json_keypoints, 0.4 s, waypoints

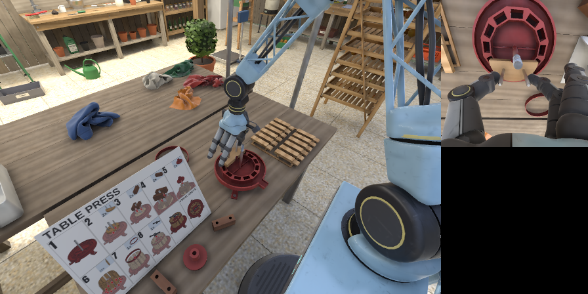R 572 -137 153, 0 3 -100, 4 100 3, 56, tips 0 -42 175, 30 105 172, 0 38 178, -30 105 172. Camera 219 372 744, 46 -55 -70, -76 -65 2
{"arm": {"points": [571.7, -140.6, 272.9, 570.2, -175.2, 151.9, 573.3, -99.4, 154.0], "thumb": [0.0, -41.7, 175.4], "index": [30.3, 105.3, 171.7], "middle": [0.0, 37.6, 177.8], "ring": [-30.3, 105.3, 171.7]}}

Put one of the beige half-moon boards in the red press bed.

{"arm": {"points": [554.9, -138.4, 273.1, 553.4, -165.8, 152.4, 556.5, -104.6, 154.0], "thumb": [0.0, -37.2, 174.6], "index": [30.3, 105.2, 171.8], "middle": [0.0, 31.0, 176.7], "ring": [-30.3, 105.2, 171.8]}}
